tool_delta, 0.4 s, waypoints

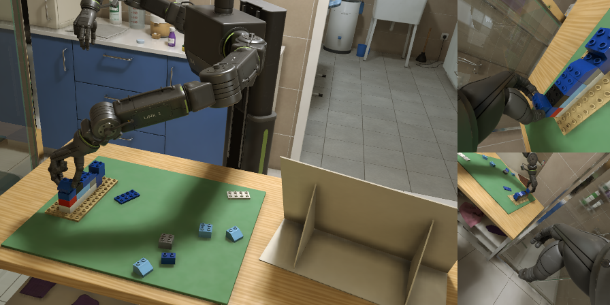R -443 475 1602, 0 100 0, -12 0 -99, 53, tips 13 6 104, 20 72 106, 6 72 105, -8 34 55, -18 33 50. L -346 646 986, -7 96 -26, 95 -1 -30, 26, tips 12 -19 104, 20 -57 106, 5 -57 105, -9 -36 47, -18 -36 43. Base. Camera 742, 4 47 88, 100 -9 0

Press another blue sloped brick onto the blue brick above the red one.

R500500500500500498499t500500500i501500500m500501500r500500500l500500500 L503500510500500500485t502475492i498513496m499512496r501501501l500500500 B500500500
